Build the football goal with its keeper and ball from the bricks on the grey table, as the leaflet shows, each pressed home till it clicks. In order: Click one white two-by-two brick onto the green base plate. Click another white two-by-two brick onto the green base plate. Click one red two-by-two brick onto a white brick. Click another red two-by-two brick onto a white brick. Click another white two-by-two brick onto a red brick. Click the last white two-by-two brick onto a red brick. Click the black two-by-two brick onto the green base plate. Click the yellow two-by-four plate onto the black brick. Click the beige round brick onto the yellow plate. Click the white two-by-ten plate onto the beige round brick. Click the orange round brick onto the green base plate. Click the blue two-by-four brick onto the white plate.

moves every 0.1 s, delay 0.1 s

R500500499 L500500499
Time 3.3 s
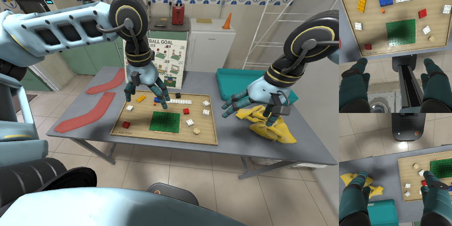C551 R566572309500600500403500524112t519434631i519566631m481566631r481434631e612510249 L484569323500600500597500477112t519566631i519434631m481434631r481566631e410526306

B502504503
B508514509
R498499500 B516528518
B523541526
B527548531
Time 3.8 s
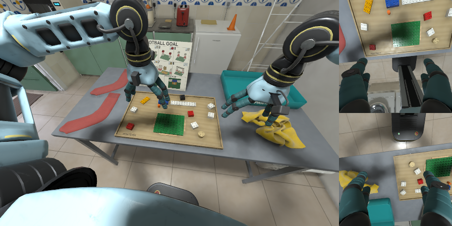C551 R565573310499600500403499524112t519434631i519566631m481566631r481434631e612510248 L483568324499600500597501477112t519566631i519434631m481434631r481566631e411526307

B528550532
B526547529
B522539524
B515526517
B507512508
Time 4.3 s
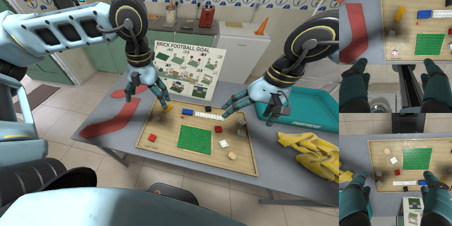C552 R566572308500600500403501524112t519434631i519566631m481566631r481434631e615510245 L484569322500600500597500477112t519566631i519434631m481434631r481566631e413525304

hold
hold
hold
hold
hold
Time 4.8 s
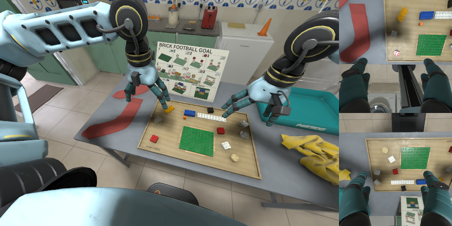C551 R565572309500600500403500524112t519434631i519566631m481566631r481434631e612510249 L484568323500600500597500477112t519566631i519434631m481434631r481566631e410526306

L498500500
hold
hold
hold
hold
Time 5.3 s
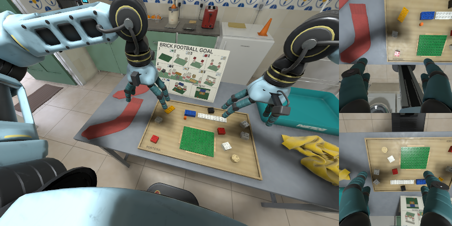C551 R566572309500600500403500524112t519434631i519566631m481566631r481434631e612510249 L484569323500600500597500477112t519566631i519434631m481434631r481566631e410526306

hold
R501513498500495500500t500512500i500488500m500488500r500512500 L502515504500489500500t500488500i500512500m500512500r500488500
R503527497500490500500 L505530509500477500500
R504541497500485500500t500511500i500489500m500489500r500511500 L508545515500466500500t500489500i500511500m500511500r500489500
R505549497500482500500t500510499i500490499m500490499r500510499 L509552518500460500500t500489499i500510499m500510499r500490499
